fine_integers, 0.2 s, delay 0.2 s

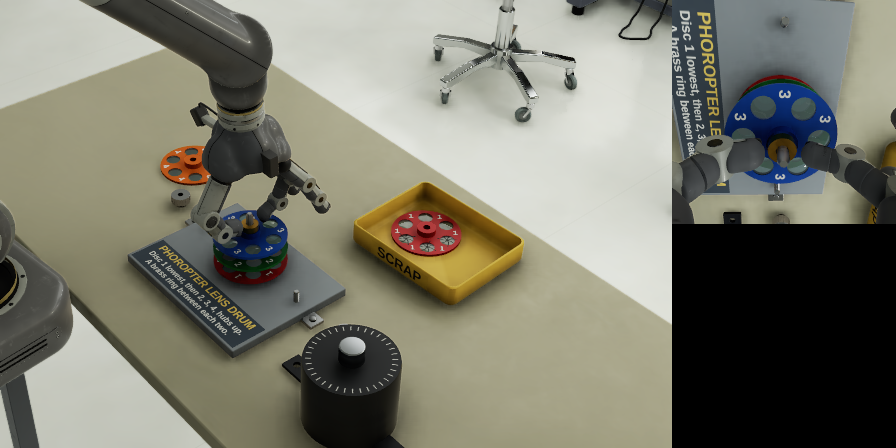R 405 -157 83, 5 -1 -100, 99 -12 6, 28, tips 0 -28 158, 30 99 174, 0 24 160, -30 103 173. Camera -417 -1040 1043, 59 52 -62, 68 -73 3
40476,-15656,8331,23139,20602,543,2839,0,-2756,15769,3034,9899,17448,0,2414,16049,-3034,10261,17301

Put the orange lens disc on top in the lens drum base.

40731,-14904,13218,23145,20609,540,2794,0,-2656,15769,3034,12183,15932,0,2388,16038,-3034,12146,15939
